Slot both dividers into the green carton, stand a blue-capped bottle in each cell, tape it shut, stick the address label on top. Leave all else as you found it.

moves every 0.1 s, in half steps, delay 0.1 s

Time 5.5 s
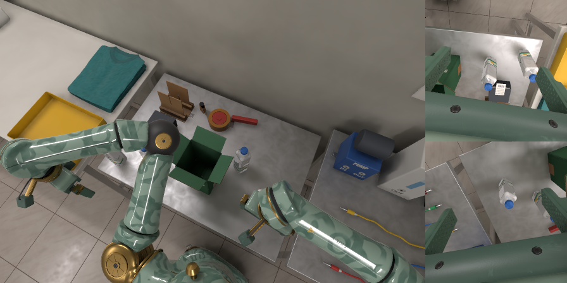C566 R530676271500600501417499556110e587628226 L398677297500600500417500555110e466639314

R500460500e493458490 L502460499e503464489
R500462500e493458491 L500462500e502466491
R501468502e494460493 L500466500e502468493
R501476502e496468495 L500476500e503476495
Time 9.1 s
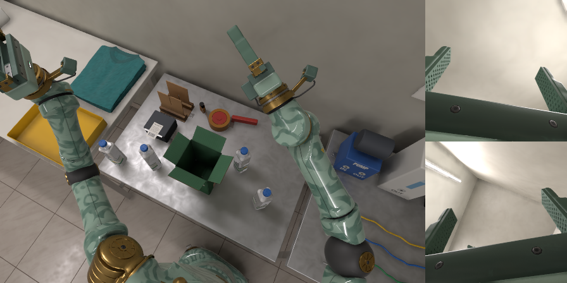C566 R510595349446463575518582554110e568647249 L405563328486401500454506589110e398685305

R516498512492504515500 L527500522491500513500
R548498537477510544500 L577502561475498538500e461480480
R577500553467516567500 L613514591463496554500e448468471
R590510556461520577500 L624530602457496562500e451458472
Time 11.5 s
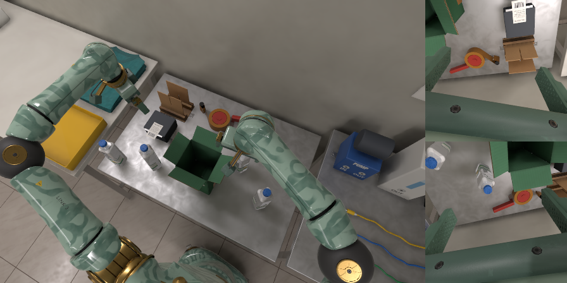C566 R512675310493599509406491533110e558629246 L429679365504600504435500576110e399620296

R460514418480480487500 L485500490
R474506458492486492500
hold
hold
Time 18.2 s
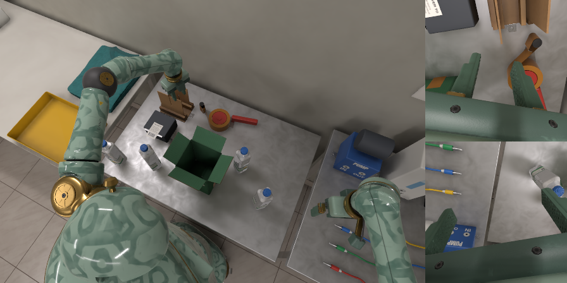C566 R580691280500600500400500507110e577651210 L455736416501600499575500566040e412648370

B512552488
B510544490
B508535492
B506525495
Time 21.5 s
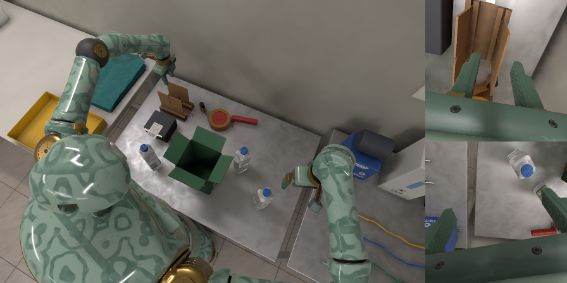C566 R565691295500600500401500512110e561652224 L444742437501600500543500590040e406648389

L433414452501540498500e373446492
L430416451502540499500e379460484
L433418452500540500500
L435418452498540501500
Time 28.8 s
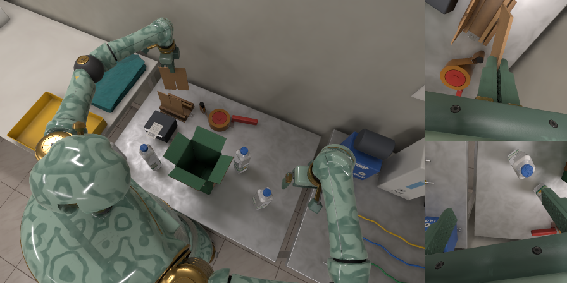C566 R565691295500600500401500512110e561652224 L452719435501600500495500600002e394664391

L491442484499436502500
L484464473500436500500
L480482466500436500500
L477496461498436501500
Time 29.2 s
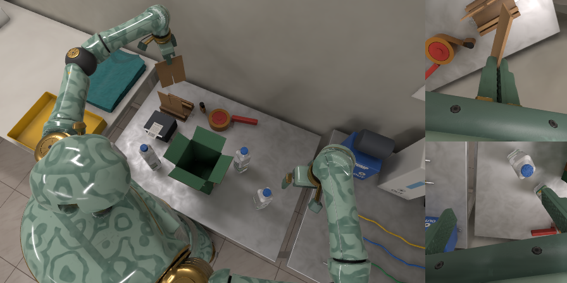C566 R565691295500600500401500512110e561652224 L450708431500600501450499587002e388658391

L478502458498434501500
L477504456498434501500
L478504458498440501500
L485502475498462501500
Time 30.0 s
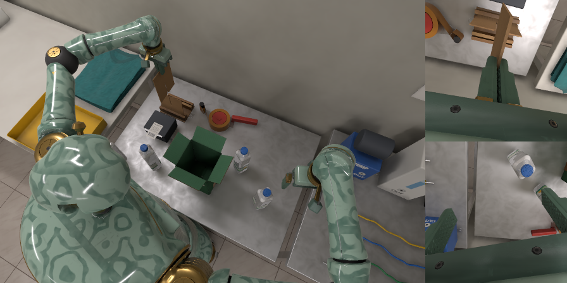C566 R565691295500600500401500512110e561652224 L444709420500600500410500544002e378656390

hold
L498508501
L500526506
L498536507500498500500
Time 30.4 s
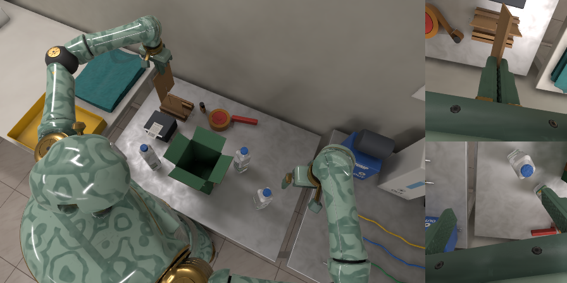C566 R565691295500600500401500512110e561652224 L444709420500600500410500545002e378656390

L499532502
L498530501
L499532498
L499542498
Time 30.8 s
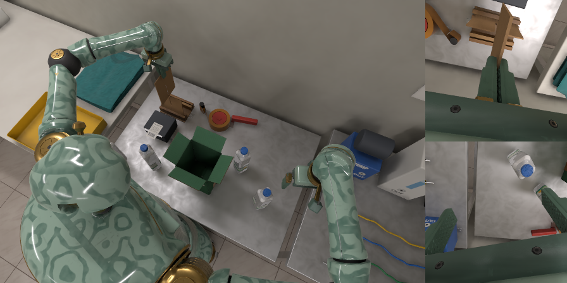C566 R565691295500600500401500512110e561652224 L444718421500600500410500544002e378660390

L499552498
L499558496e504518501
L499556496
L497550497
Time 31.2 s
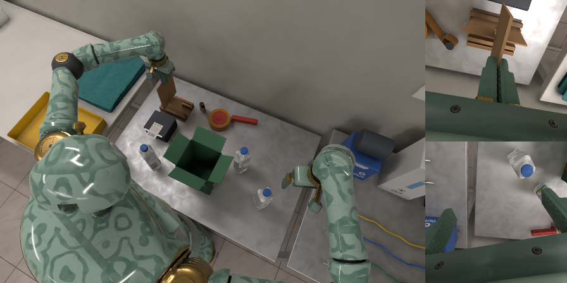C566 R565691295500600500401500512110e561652224 L444729421500600500410500544002e379664390

L498542499
L498538499
L499538498
L499540498
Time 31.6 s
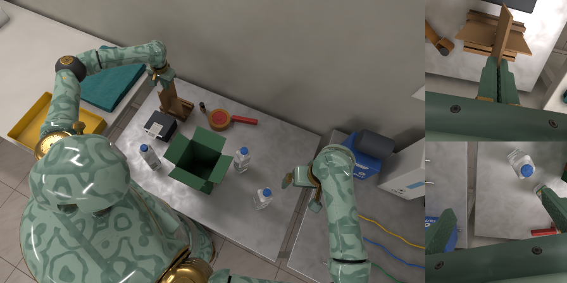C566 R565691295500600500401500512110e561652224 L443738421500600500410500544002e380668390

L497550497
L494558493498500501526
hold
hold
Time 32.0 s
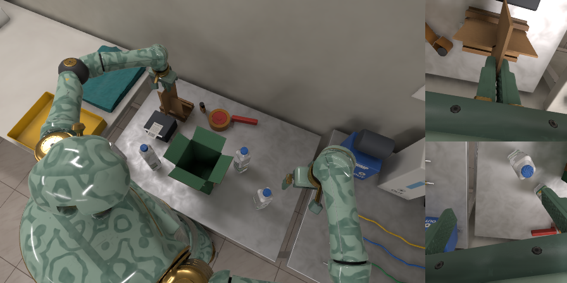C566 R565692295500600500401500512110e561652224 L444744421499600501410499544017e381670390

L499496498
hold
hold
hold
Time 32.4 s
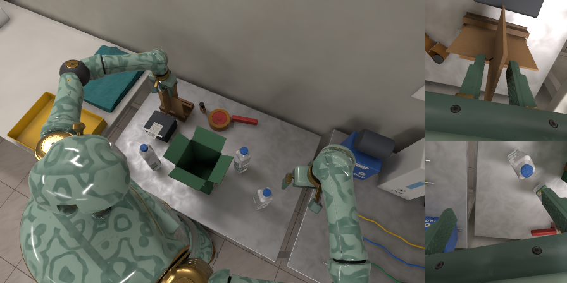C566 R565691295500600500401500512110e561652224 L443746420500600500410500544028e381671389

hold
hold
L500474500500506500500
L500452500500516500500
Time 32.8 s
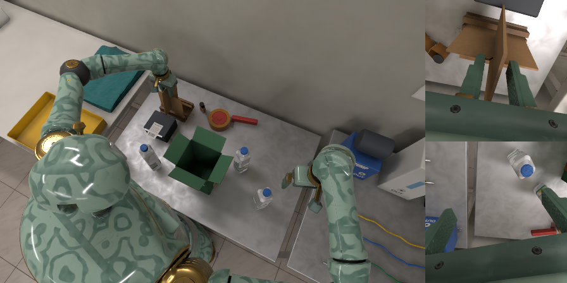C566 R565691295500600500401500512110e561652224 L443746420500600500410500544028e380671390

L503458497502538499500
L505480495502562499500
L507492496500578500500
L507494496500584500500
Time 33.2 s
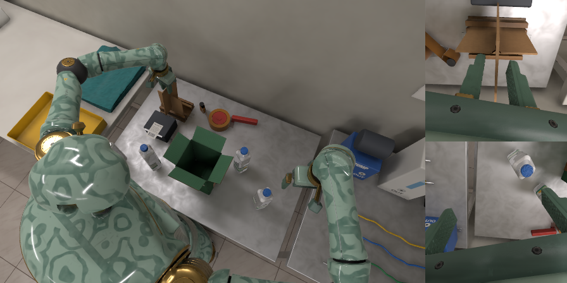C566 R565691295500600500401500512110e561652224 L444739420500600500425500566028e380669390

L507498496500586500500
L507502494500586500500e506504500
L507504496502586499500e506504500
L507506496501586498500
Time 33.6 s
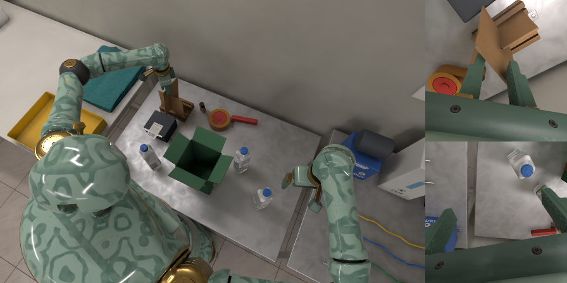C566 R565691295500600500401500512110e561652224 L446739419500600500486500599029e381671390

L512512497499582498500
L515522496497574497495
L517546495497558497500
L519572495497542497494
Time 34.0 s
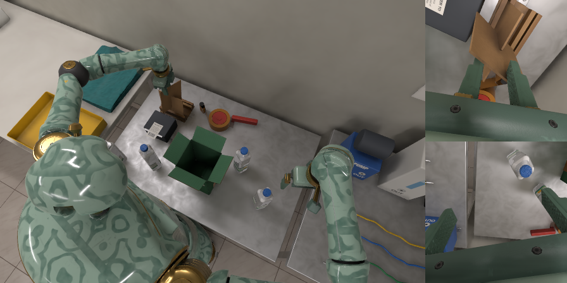C566 R564691295500600500401500511110e561651225 L444739419499600501526499597030e380672389

L506504507498500501510 B500500500
L506504507498500501500
L505504505498508501494
L503504503500512500494
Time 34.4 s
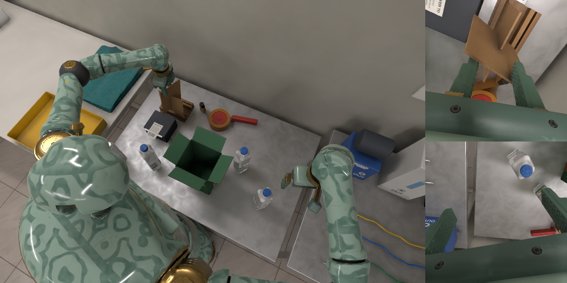C566 R565691295500600500401500511110e561652224 L445739419498600501525499597042e380672389

hold
L504504505500510500494
L501502504
L501502502
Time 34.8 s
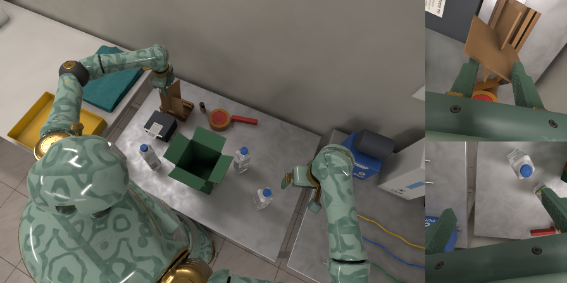C566 R564691295500600500401500511110e561652225 L445739419499600502526498597041e380672389

L501502502498508501500
L501502502
hold
hold
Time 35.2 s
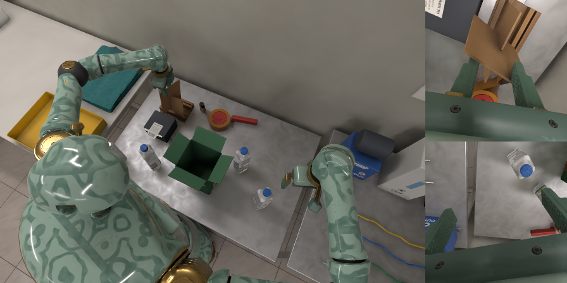C566 R564691295500600500401500511110e561652225 L444739419500600503526498596040e379672389

hold
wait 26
L501502502498506501532
L501498502498508501500
L500484500496508501500
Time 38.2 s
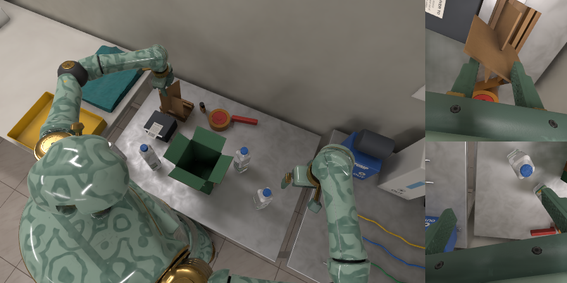C566 R564691295500600500401500511110e561652225 L444739419500600502528498596067e379672389

L499468498
L497460497496502499500
L498462499496502499500
L500476500
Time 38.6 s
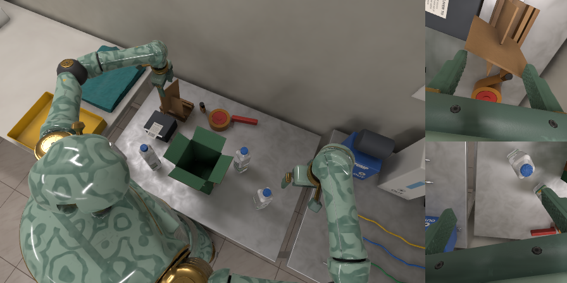C566 R565691295500600500401500511110e561651225 L444733419500600500530500595072e379670389

hold
hold
hold
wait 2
L500500500
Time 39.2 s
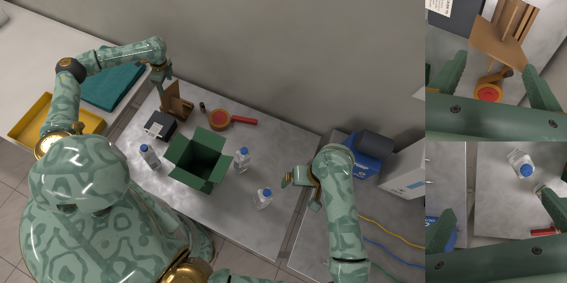C566 R565691296500600500401500511110e561652225 L444731419500600499531501595072e379669389

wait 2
L500504500500510500494
L502506501500520500500
L503506503500524500494
L503504503502522499500
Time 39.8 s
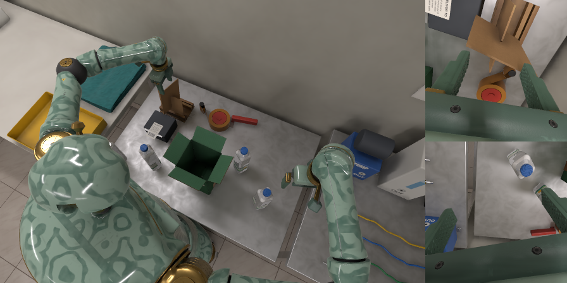C566 R564691296500600500401500511110e561652225 L445732419500600499540501592059e380670389

L501502502502514499494
L500502500
L499506498500500500494
L499512498
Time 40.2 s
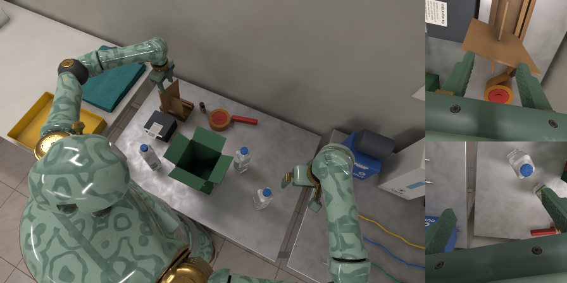C566 R564691296500600500401500511110e561652225 L445732420500600499547501588047e380670389

L498516499500500500494
L497518497
L497522497500500500494
L497528497
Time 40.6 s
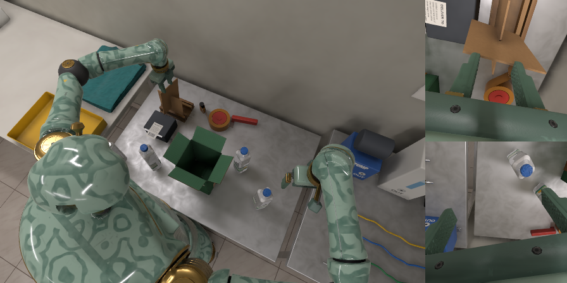C566 R564691295500600500401500511110e561651225 L445734419499600499547501588036e380671389

L500528500500500500494
hold
L501528502501500498494
hold
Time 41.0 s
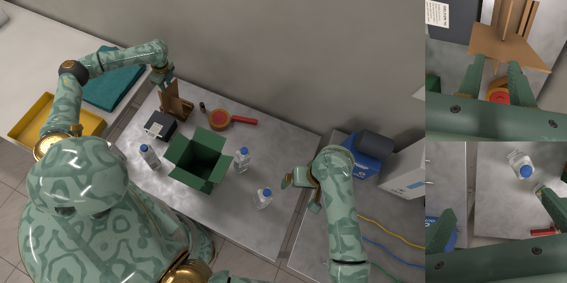C566 R564691295500600500401500511110e561652225 L445734419498600499547502588030e381671389

L499528504501500498494
hold
L500528506501500498494
hold
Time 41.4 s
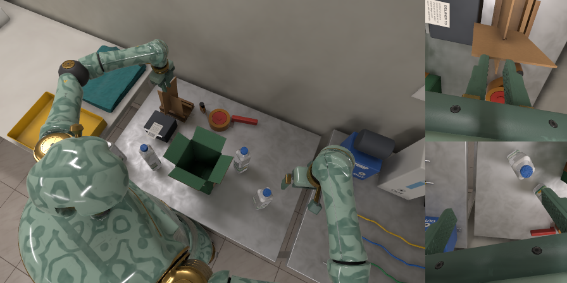C566 R564691295500600500401500511110e561652225 L445734418498600498547503588015e380671389

L500528508503500497495
L500528506
L500528508501500498496
hold
